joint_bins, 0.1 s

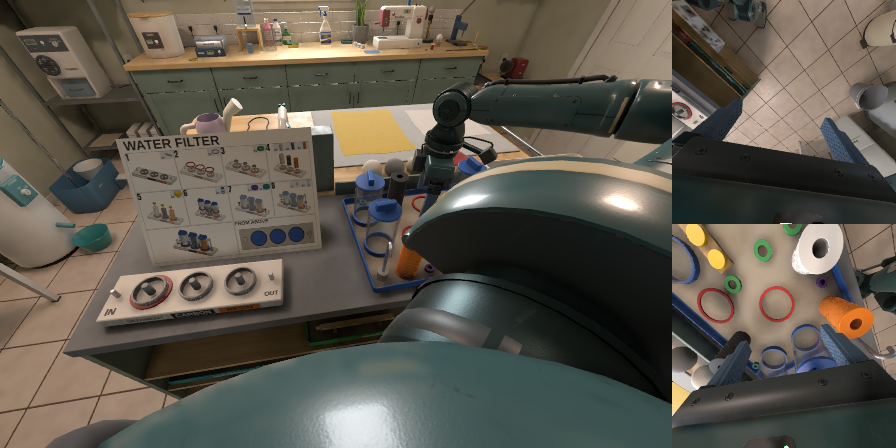R joints 64 112 -74 116 95 -77 -30, 260 -518 1029, 1 1 -100, -56 83 0, 98. L joints 143 84 -113 111 -74 115 -150, 330 419 1206, 0 0 -100, 0 100 0, 110. Torso joints 474. Base. Head -45 46. Camera 86 -57 1403, 49 -49 -72, -71 -71 0

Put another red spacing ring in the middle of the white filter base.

123 124 117 124 123 143 127 227 128 128 128 128 128 128 128 255 128 128 128 128 128 128
